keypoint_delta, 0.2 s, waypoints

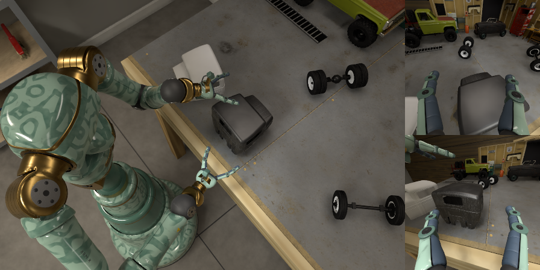R -7 824 331, 59 10 80, 80 2 -60, 83, tips 0 -50 96, 0 49 97. L 25 749 515, 91 34 24, 24 4 -97, 83, tips 0 50 97, 0 -49 97. Camera 963, -7 89 44, 100 8 0

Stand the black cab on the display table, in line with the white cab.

done
